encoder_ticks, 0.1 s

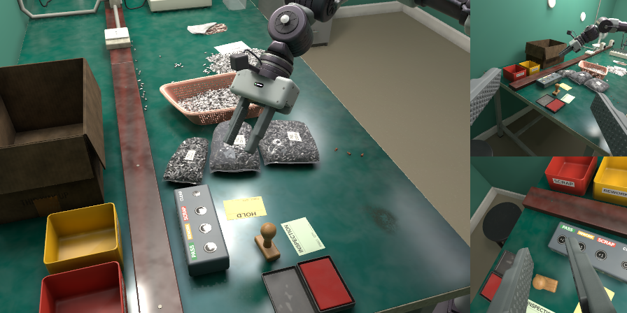R joints 74 118 -76 108 -41 8 -82, 370 -633 240, 73 -7 -68, -15 -99 -7, 36. L joints 74 45 -50 94 -45 46 -117, 524 50 413, -10 -99 -7, -98 11 -15, 104. Torso joints 665. Camera 868 -361 692, -67 -37 -64, -49 87 0
2893,3396,1186,3282,1587,2134,1113,36,2889,2562,1475,3123,1540,2576,721,104,665

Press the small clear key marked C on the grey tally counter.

2869,3373,1157,3235,1581,2086,1162,0,2889,2562,1475,3123,1541,2576,721,104,665
